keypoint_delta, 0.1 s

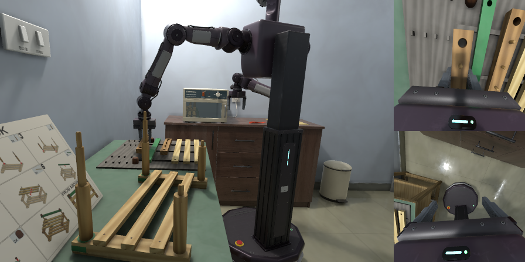R 285 158 1593, 0 100 0, 93 0 37, 110. L -266 306 1168, -1 99 12, 100 0 7, 35. Base. Camera 367, 1 21 98, 100 -3 0

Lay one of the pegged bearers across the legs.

R500500500 L506471481488500502508500496 B500500500
